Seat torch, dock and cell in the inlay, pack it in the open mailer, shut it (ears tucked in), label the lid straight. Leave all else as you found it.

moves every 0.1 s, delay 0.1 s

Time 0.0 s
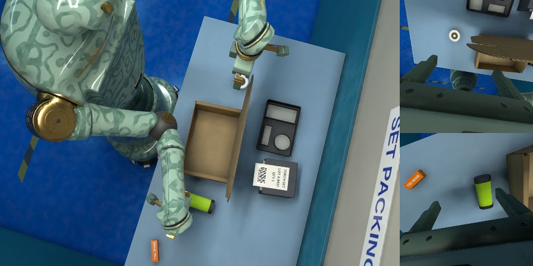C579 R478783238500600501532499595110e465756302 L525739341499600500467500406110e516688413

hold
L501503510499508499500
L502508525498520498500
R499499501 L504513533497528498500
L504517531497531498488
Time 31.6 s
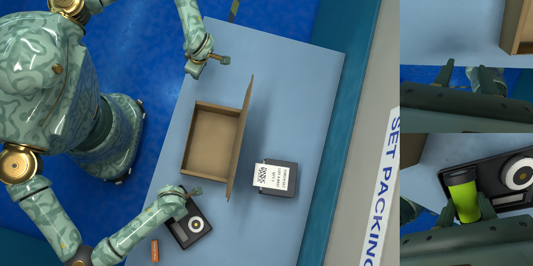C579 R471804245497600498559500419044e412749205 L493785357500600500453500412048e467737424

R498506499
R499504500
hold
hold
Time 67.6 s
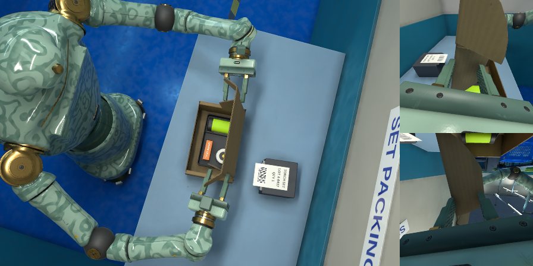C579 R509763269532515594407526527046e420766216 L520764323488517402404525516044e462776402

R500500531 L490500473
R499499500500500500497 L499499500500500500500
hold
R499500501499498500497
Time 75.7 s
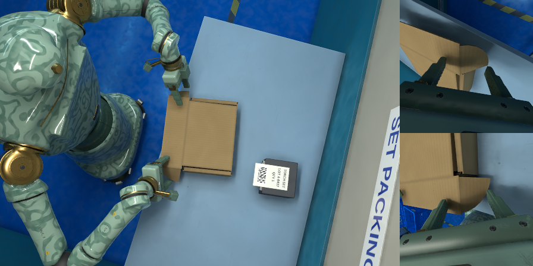C579 R467792274533581548507548413078e396759200 L476793337521581446526549583077e443789423

R503504515519493495500 L493502486481507499500
R504503515517494493500 L500502485483506498500
R504503513512496493500 L501503486487505496500
R502505512504499494500 L500505488495502495500
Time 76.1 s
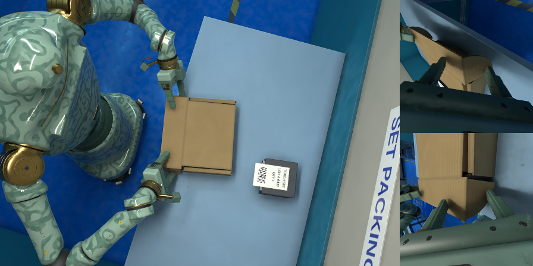C579 R469793280534565568519566427078e391766201 L474794331517565426535566567077e430798421

R500507510497501496500 L499507491502498495500
R500509506492503496500 L499509495507496494500e498507489
R500509502491504497500 L499509499508496495500e498505491
R499505500494503498500 L499506500505498497500e499503496
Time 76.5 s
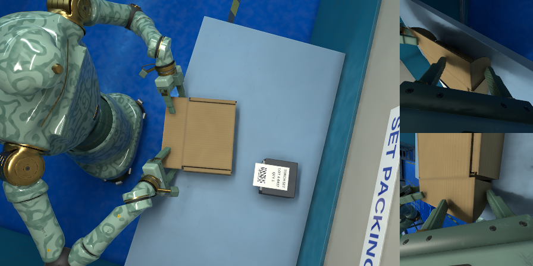C579 R469797283540569561520558421078e393767202 L474798329525569432537558572077e428801416

hold
hold
R500500500
hold
R500500500498501500500 L500501500500500500500
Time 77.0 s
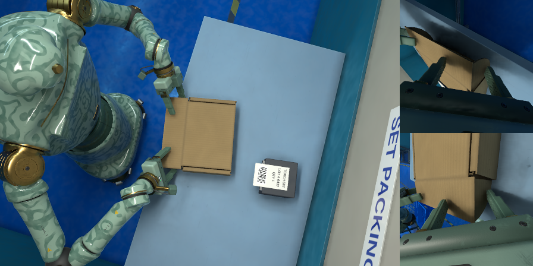C579 R469798283541570559519557420078e393767202 L474798329526569433537557573078e428801416

R500499499496502500500 L500501500499500500500
hold
hold
hold
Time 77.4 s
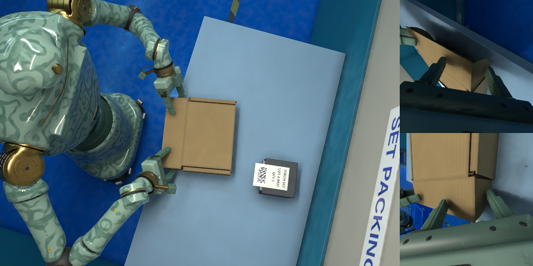C579 R469797282542572556518554418078e393767202 L474798329526568432537558573078e428802416

hold
R499500500
R499501500 L500501499
L500502500
R500501500499500501500
R500500500498501501500 L499501500502500500500
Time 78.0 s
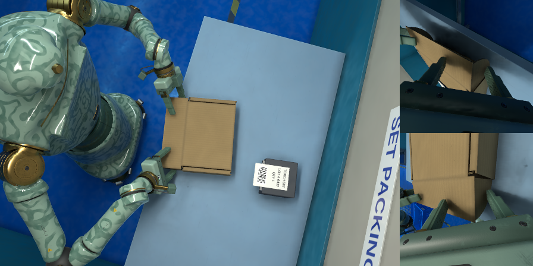C579 R469798282542572556518554418078e394767202 L474799329526568432537558573078e427802416

R500500500498501500500 L499500500502499500500
R499500500498501500500 L499500500502499500500
R499501500 L500502500
R500503500 L500503500
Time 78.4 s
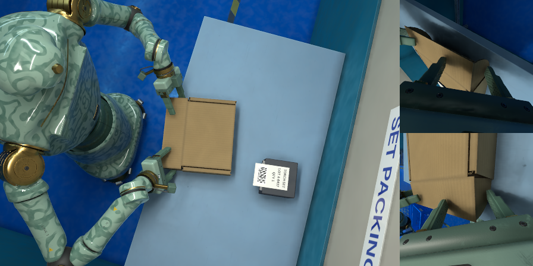C579 R469798282542573553516552416078e394767202 L474799329527570434537556574077e428801416

L500503500
hold
hold
R496490495486505503500 L496502501504498500500
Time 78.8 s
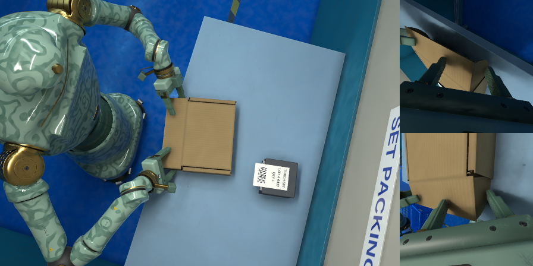C579 R469799282542573553516552416078e394767202 L474799329527570434537556574078e428802416

R495479491473510505500 L493503502506495501500
R506472495469513502500 L494502502507495501500
R520473503471514499500e569460530 L497501502507496501500
R535477511476512496500e567451537 L499501502506497501500
